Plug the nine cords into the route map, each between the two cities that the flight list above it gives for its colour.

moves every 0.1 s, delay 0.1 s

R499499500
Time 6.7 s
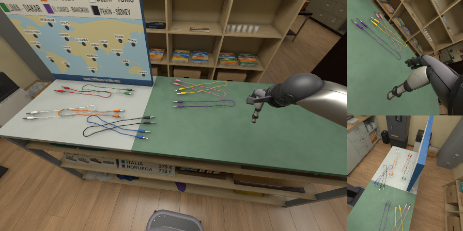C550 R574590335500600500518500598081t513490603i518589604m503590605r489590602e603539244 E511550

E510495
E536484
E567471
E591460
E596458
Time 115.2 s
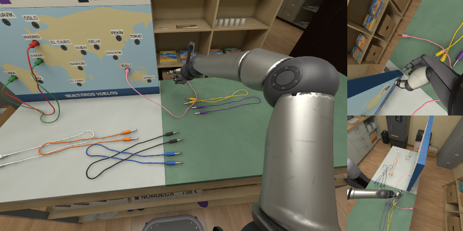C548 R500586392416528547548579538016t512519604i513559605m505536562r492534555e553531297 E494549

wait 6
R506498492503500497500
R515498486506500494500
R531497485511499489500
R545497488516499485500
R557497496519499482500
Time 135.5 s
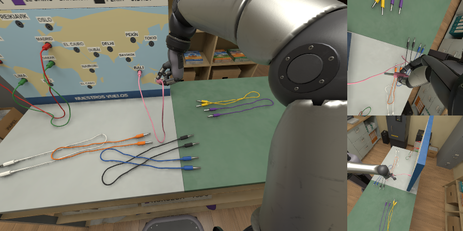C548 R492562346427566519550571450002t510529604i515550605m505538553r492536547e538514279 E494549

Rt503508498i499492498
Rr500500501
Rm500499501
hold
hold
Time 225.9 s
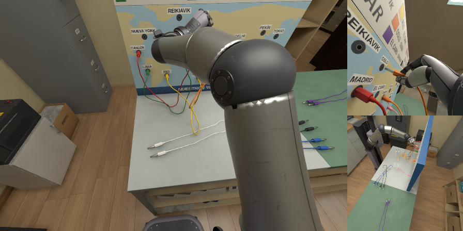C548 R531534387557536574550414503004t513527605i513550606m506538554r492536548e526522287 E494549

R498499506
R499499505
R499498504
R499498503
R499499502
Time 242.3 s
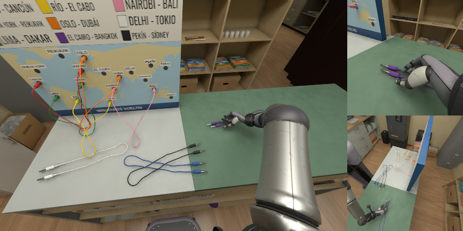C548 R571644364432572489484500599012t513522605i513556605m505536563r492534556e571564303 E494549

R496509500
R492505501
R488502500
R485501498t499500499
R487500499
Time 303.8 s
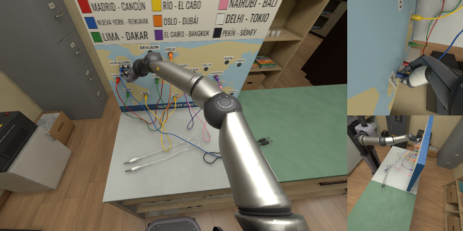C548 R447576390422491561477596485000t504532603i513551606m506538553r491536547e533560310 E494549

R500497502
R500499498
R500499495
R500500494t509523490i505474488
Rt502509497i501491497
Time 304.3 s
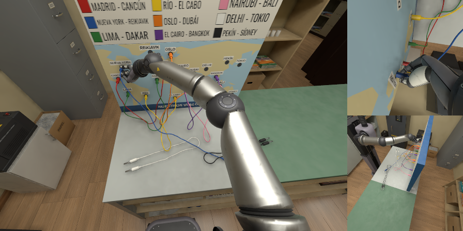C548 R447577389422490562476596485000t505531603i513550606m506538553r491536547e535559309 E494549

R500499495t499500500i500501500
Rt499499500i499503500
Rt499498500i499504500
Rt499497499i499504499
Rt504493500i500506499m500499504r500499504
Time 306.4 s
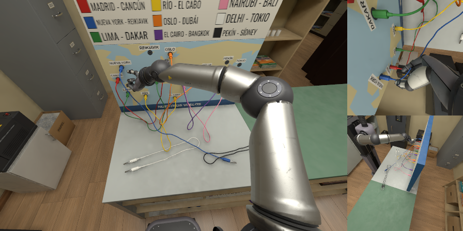C548 R458578373425498566482597482015t512520604i513558605m506536562r491534555e551545304 E494549

R552509443480518474500e510444458
R556510447479518474500e509457462
R559511452480517474500
R561513457480515474500
R563514462481513475500
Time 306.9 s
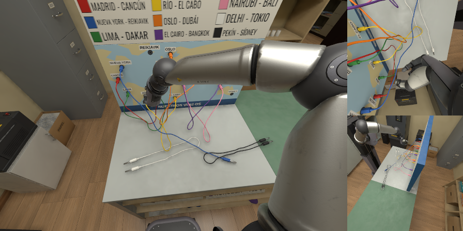C548 R478583354444535575505592461015t512520604i513558605m506536562r491534555e556523289 E494549

R565514467482512476500
R567515472483511477500
R568516476484510477500
R569517480485509478500
R570518483486509478500e513498491
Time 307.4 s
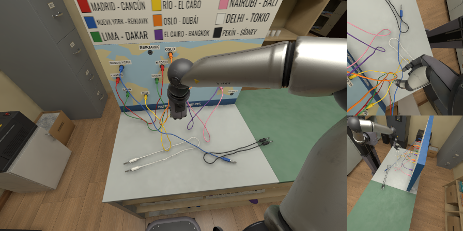C548 R507591341475567569525574437015t512520604i513558605m506536562r491534555e563519282 E494549

R571518486487508479500e512499493
R571519488487507480500e511501495
R571520490488507480500
R571521492488507480500
R571522494489506480500
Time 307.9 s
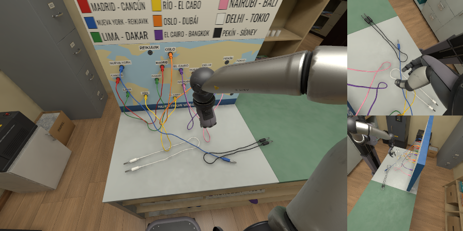C548 R533598336499581559534556424015t512520604i513558605m506536562r491534555e568520279 E494549

R571522495490506481500
R571523497490506481500
R571524498490506481500
R571526499491505481500
R570527500491505480500
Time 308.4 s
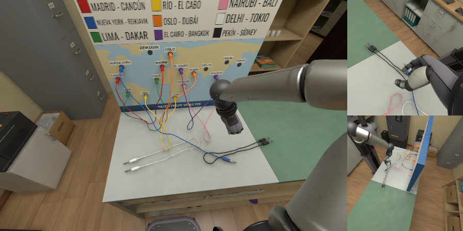C548 R565609333527585545539533414015t512520604i513558605m506536562r491534555e572523281 E494549

R569529500491506480500
R569531501491506480500
R567535502491506480500
R563539503491506480500
R555540503492506482500
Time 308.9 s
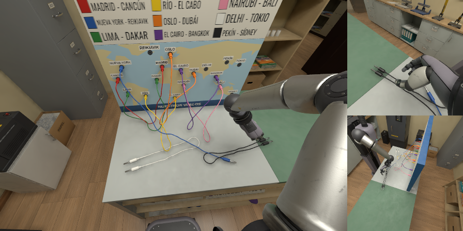C548 R590620333549581533538514409015t512520604i513558605m506536562r491534555e572531289 E494549

R545539503494504485500
R532535503
R520529502499501495500
R510519500
hold
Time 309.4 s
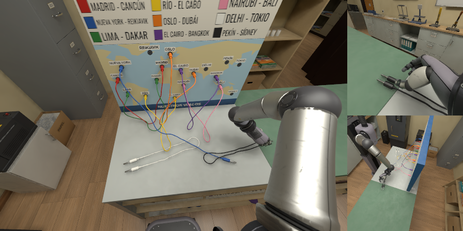C548 R608634334564573523534500406015t512520604i513558605m506536562r491534555e570547299 E494549

R501503500
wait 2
R499499499
Rt501502500i500498500
R499501496t501504500i501495499
R500503494t500502500i500498500
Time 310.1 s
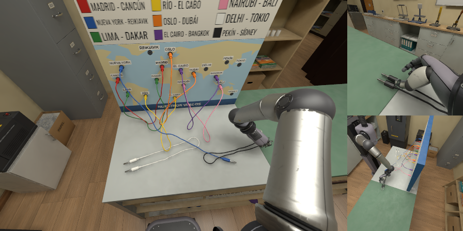C548 R609637334565572523534500406015t512520604i513558605m506536562r491534555e570550300 E494549

R501508492t500504499i500495499
R501512491t500499500i500501500
R501515493500501499500
R500516495t500498501
R499515498
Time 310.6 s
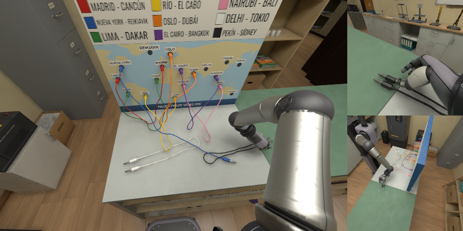C548 R610640332565572523534500406010t513523604i513555605m506536562r491534555e571551301 E494549

R499514499500500500500i499501500
R499512499
R499511500
R500507503
R500504505
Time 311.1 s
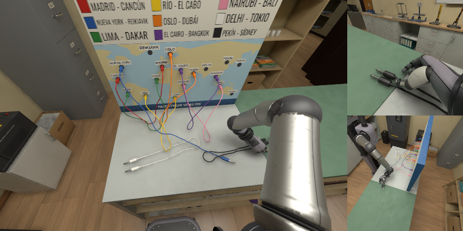C548 R610646331565572523533500406012t513522605i512557605m506536562r491534555e570556302 E494549

R501501506
R502500506
R506500506t499499500
R510500504
R513500504i500500501
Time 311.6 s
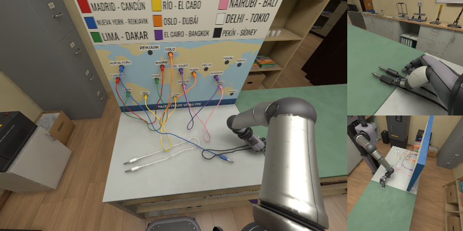C548 R611647334565572523533500406011t513523604i512557605m506536562r491534555e570558303 E494549

R515500503
Rt498499500
R507500502
hold
hold
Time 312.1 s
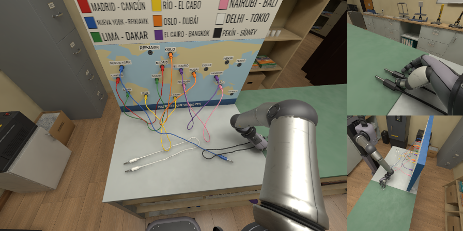C548 R615647335565572523533500406011t513522604i513556606m506536562r491534555e572559303 E494549

hold
R500501499t500503500i501494499
Rt500504500i501493499
hold
Rt499504500i500496500
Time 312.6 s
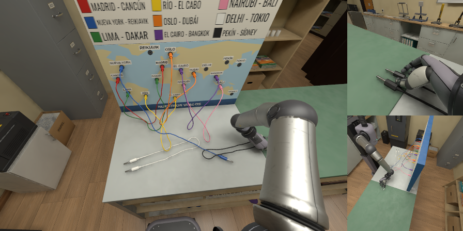C548 R615647336565572523533500406008t513524604i513552605m506536562r491534555e572559303 E494549

Rt499504500
Rt499503499i500498499
Rt499509497i501492497m500500498r500500499
Rt500514495i502487495m500500497r500500497
Rt500515495i502487495
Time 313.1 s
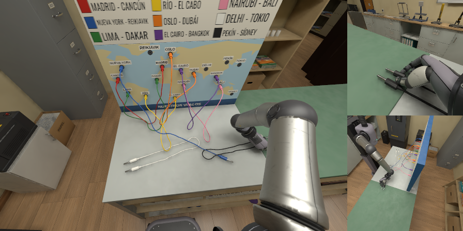C548 R615647335565572523533500406005t514526604i513550605m506536562r491534555e572559303 E494549

Ri502486494m500500497
Rm500500497r500500498
Ri502486495r500500498
Rm500500497r500500498
Rr500501498
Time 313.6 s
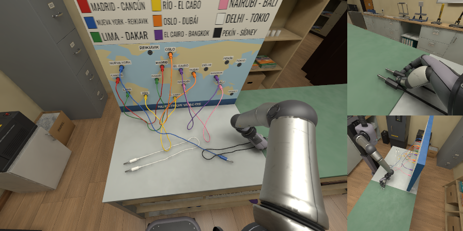C548 R615647335565572523533500406003t514527604i513549605m506536557r491534551e572560303 E494549

hold
R500499499m500500498r500501498
R501494499
R503487499
R507474498t500510497i502491497m500501499r500501499
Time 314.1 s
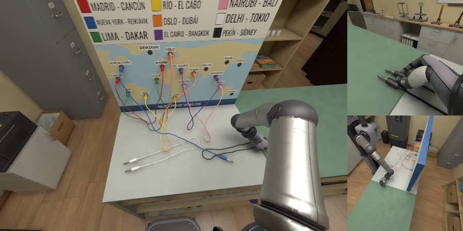C548 R616647335565572523533500406003t513527604i513549605m506536554r491535548e572559302 E494549

R510462497t500506498i501495498
R517448496t500506499e510463482
R523438494e512458477
R528433493
R531431491
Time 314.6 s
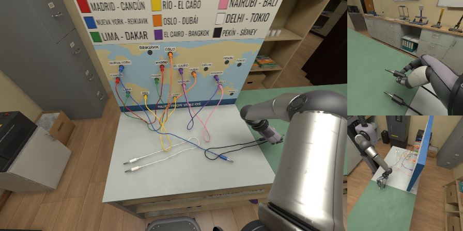C548 R622630334565572523533500406005t513526604i513550605m506537553r491536547e575548297 E494549

R533431491
R534431492
R533430492
R533430493t501507498i501493498m500500501r500500501
R531429494t501506498i501494498
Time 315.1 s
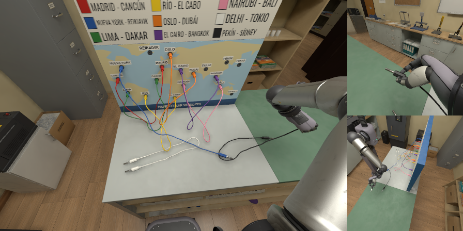C548 R635603332565572523533500406005t513526605i513550605m506537553r491536547e580534285 E494549

R529428496
R524426498
R518426502
R505428508500499499500t501507498i501493498
R490437515500497497500
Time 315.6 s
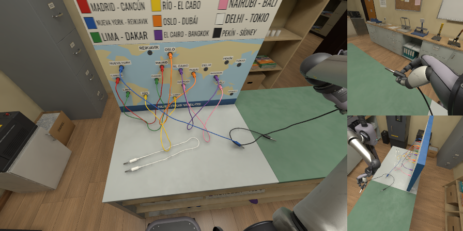C548 R645575331565572523533500406005t513526604i513550605m506537554r491536548e581527277 E494549

R469460523499491493500t501509498i501492498m500500499r500500499
R451486528499484489500t501510497i502490496e471482502
R440506530498479488500t501506499i501494498e469481501
R435516531498476490500i501493497e470484501
R434518532497474494500t501508498i501492498e474487502
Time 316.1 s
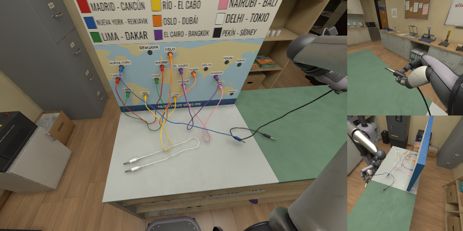C548 R631564341568566533548494413005t514526604i514549605m506537553r491536547e573521277 E494549

R435518533497473497500t500510497i501491497e477491503
R436515535497472499500t501512496i502489496
R436514536497471502500t501513495i502488495
R437511538497469504500t501515495i502486495
R438510539497468505500t501513496i502488496
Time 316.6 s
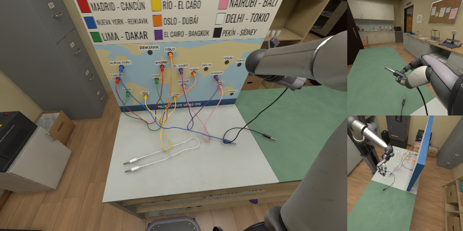C548 R606570356554565554576489437004t514527604i514549605m506537553r491536547e564517278 E494549

R439508541497466506500t501514496i502486495
R441508542497465506500t501514495
R444507543498464507500i502486494
R448506543499464507500
R456505540499466506500
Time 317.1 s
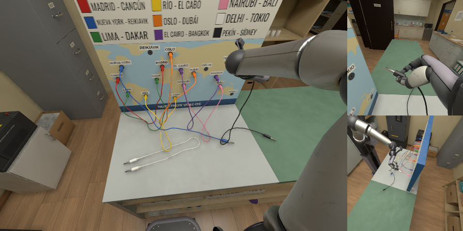C548 R582574373520571568597494478004t513527604i513549605m506537553r491536547e562517280 E494549

R465504537500470505500
R475503532500478503500
R483503527
R490502518501494501500
Rt501509498i501491497r500500499
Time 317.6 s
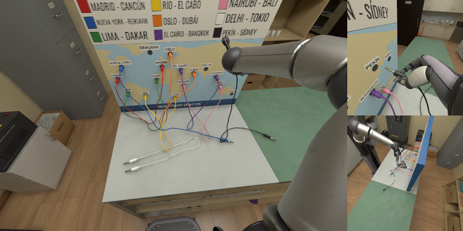C548 R569577386494572569600499510004t513527604i513549605m506537553r491536547e564521283 E494549

Rt501505499i501495499
Rr501500500
Ri501494498r500500501
hold
hold
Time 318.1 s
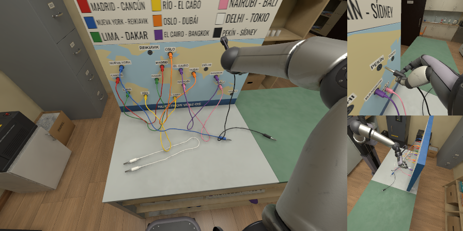C548 R569577388492571570599500511005t514526604i514549605m506537553r492536547e564523285 E494549

hold
hold
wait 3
R501501490497499500500
R504504481494497499500
R509508475489490499500
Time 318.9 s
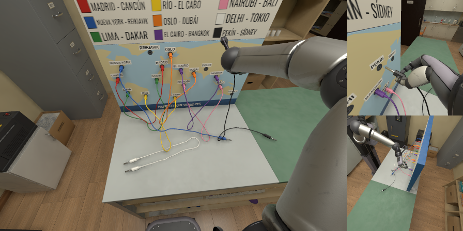C548 R569577388492572569599500511005t514526604i513549605m506537553r491536548e564522285 E494549

R512510473485483500500
R514513473481477501500t500508498i501493498
R516515473478474503500t500507498
R516518472475475506500
R515520472474476509500
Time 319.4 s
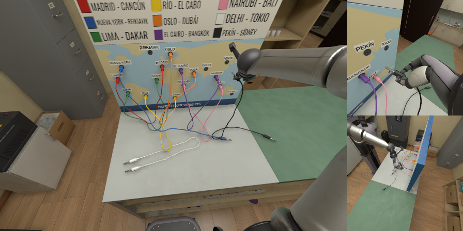C548 R573582377479584550595504532005t514526604i513549605m506537553r491536548e576523277 E494549

R513523470473477512500t500506498i501494498
R511526469473478515500
R507530465475479519500m499500501
R501534461477480522500
R491537455481480523500
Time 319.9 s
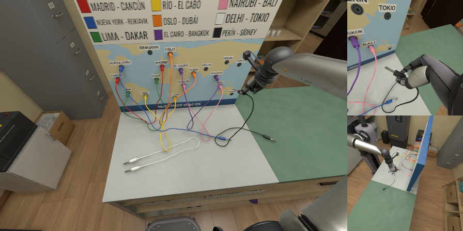C548 R578592364455589509579534552005t513526604i513549605m506537553r491536548e591534273 E494549

R482540451486479524500t501508498i501492497
R472541450493479523500t501509498i502491497m500500499
R463540451499478521500t501511497i502489496
R456538453504478518500t501512496i502488495r500500499
R449536455508477516500t501511497i501490496
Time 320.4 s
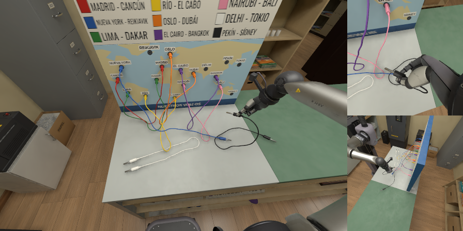C548 R570607345432570479547564561004t513526604i514549605m505537553r491536548e603550266 E494549

R445533458512476514500t501512496i501488495e519558473
R443531459515476513500t501514496i502487495
R442529461517476511500t501509497i501492497
R441527462519475510500t501507498i501493498
R439526463520475509500t501509497i501491497
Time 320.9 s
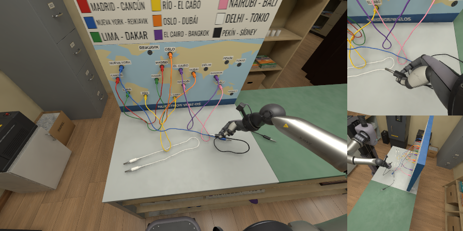C548 R550620328429562466512558580004t513527604i513549605m505537553r491536547e610570256 E494549

R438526464522474509500t502510497i502490496
R437526464522475508500t501512497i502488496
R437526465523475508500t501513496i502486495
R437527466523475507500t501514496
R438527467523476506500
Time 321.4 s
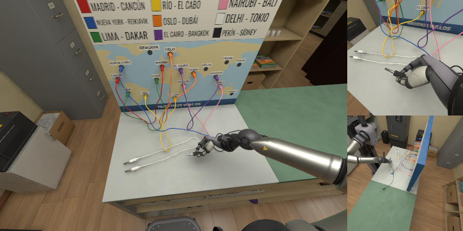C548 R526631314435565460476532592004t513527604i513549605m505537553r491536547e609568260 E494549

R442526470521478505500m500501500
R447523472518481505500e459484564
R457519477513485505500e453479561
R468515481509490503500e452483551
R480510488t502511496i502488495e468488532
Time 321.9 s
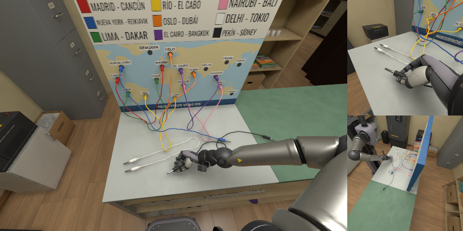C548 R505641303442571461449505586004t513527604i513549605m505538553r491536547e596561283 E494549

Rt501506498i501492497e482495516
Rt501505499i501494498
R499501499501500500500r500500501
Rm500499501
Rt501507498
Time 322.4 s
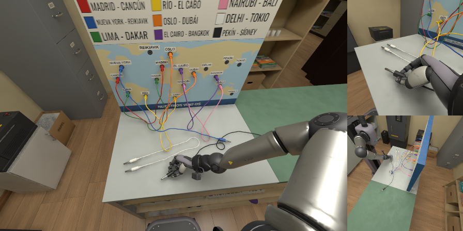C548 R500643300442572461445501583005t513526604i513549605m505538553r491536547e588558291 E494549

hold
hold
R499503499e499501502
R499507499e494502506
R499509499e491502508
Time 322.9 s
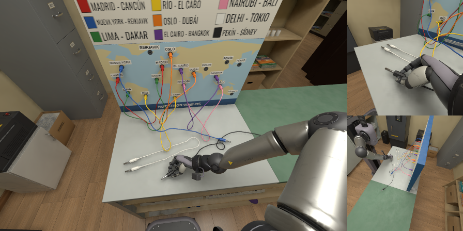C548 R500644300442572462445500584005t513526604i513549605m505537554r491536548e587558292 E494549

R499508500t501505499i501496499e491500508
R499505500t500502500i500498500e492500506
Rt500499500i500501500e496500503
Rt500498500i500502500
Rt500496500i500503500
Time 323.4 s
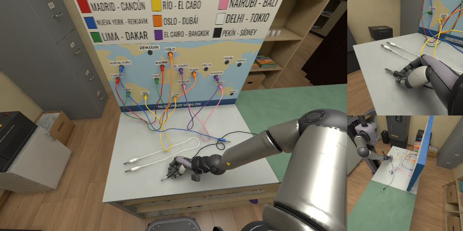C548 R500647300442572462445500583006t513526605i513550606m505537554r491536548e585558294 E494549

Rt500496500i499504500
Rt500496500i500506500m500499504r500499503
Ri500505500m500500504r500499504
Ri500504500m500500503r500499505
Rt499499500m500500502r500499504
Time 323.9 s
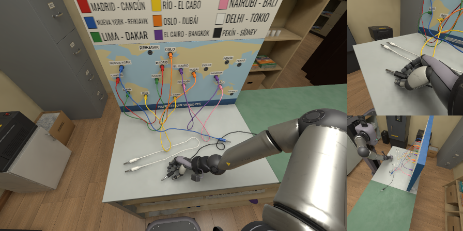C548 R500647300442572462445500584014t513521605i513557605m505536557r491535550e584558294 E494549

R499499499m500500502r500499504
R499494499
R500487499m500500502
R503479502m500500502
R505474504
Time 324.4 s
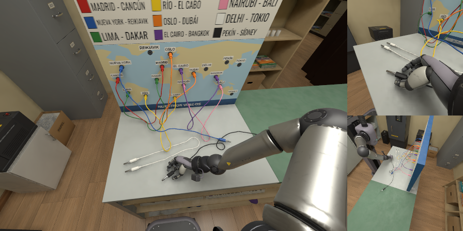C548 R500645300442572462445500583015t512520605i513559605m505537559r491534555e585557294 E494549

R505478503m500500502
Rm500500502
hold
hold
hold
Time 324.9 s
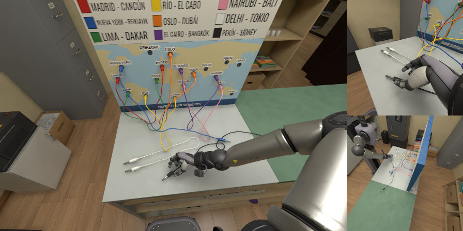C548 R502638301442572462445500584015t512520605i513559605m505536562r491534555e589553288 E494549

hold
Re506507496
hold
R499499501e515513490
R502492505498500497500e511504489
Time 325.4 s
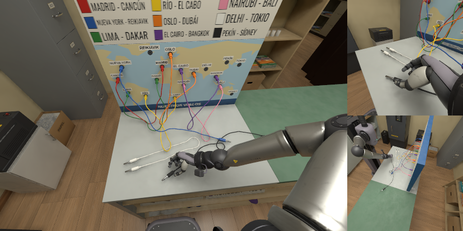C548 R502638301442572462445500583015t512520605i513559605m505536562r491534555e591554287 E494549

R506485511497501493500
R514479524494502486500
R522478536492503479500
R529479546490504473500
R535481551489504469500
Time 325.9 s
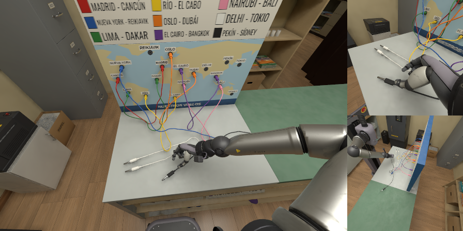C548 R507633309453578458448514584015t512520605i513559605m505536562r491534555e595554282 E494549

R537482552491504467500
R539483552494504466500e468467517
R541485549498504464500
R542487546503504463500
R542490540508504462500
